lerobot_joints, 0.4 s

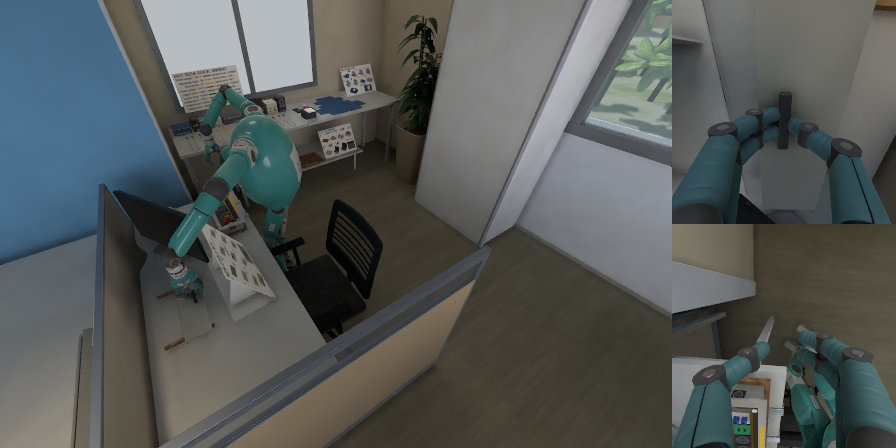R joints 102 75 -108 128 -93 61 34, 350 -238 891, 1 -1 -100, -79 -61 0, 31, tips 0 -25 145, 12 24 147, -12 23 147. L joints 5 99 -46 56 -48 58 -20, 196 775 825, 0 0 -100, 88 48 0, 7, tips 0 12 145, 12 -12 146, -12 -12 146. Torso joints 479. Base. Camera -398 1492 1815, -2 -75 -66, -100 5 -3
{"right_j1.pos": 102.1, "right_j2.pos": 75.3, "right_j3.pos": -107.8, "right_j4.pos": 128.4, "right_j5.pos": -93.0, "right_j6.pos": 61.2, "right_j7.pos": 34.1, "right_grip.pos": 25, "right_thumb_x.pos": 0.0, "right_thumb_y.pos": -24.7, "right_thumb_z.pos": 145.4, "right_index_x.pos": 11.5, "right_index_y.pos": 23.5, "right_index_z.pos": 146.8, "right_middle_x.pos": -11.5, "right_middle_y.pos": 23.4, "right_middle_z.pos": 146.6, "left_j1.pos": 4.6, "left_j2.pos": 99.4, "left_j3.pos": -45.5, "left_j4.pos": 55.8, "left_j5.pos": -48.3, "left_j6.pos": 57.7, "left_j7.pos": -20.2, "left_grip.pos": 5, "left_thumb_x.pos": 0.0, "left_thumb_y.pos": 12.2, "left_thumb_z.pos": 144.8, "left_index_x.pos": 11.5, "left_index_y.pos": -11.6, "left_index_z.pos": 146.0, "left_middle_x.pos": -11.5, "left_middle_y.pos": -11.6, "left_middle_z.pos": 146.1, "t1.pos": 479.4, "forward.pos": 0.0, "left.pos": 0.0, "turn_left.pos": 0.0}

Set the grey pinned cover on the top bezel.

{"right_j1.pos": 101.9, "right_j2.pos": 75.3, "right_j3.pos": -107.9, "right_j4.pos": 128.3, "right_j5.pos": -93.0, "right_j6.pos": 61.1, "right_j7.pos": 34.0, "right_grip.pos": 25, "right_thumb_x.pos": 0.0, "right_thumb_y.pos": -24.8, "right_thumb_z.pos": 145.4, "right_index_x.pos": 11.5, "right_index_y.pos": 23.1, "right_index_z.pos": 146.3, "right_middle_x.pos": -11.5, "right_middle_y.pos": 23.2, "right_middle_z.pos": 146.5, "left_j1.pos": -1.4, "left_j2.pos": 113.9, "left_j3.pos": -45.9, "left_j4.pos": 60.9, "left_j5.pos": -34.2, "left_j6.pos": 61.6, "left_j7.pos": -24.4, "left_grip.pos": 0, "left_thumb_x.pos": 0.0, "left_thumb_y.pos": -13.7, "left_thumb_z.pos": 129.5, "left_index_x.pos": 11.5, "left_index_y.pos": 8.9, "left_index_z.pos": 135.9, "left_middle_x.pos": -11.5, "left_middle_y.pos": 8.9, "left_middle_z.pos": 136.0, "t1.pos": 479.5, "forward.pos": -0.2, "left.pos": -0.1, "turn_left.pos": 0.0}
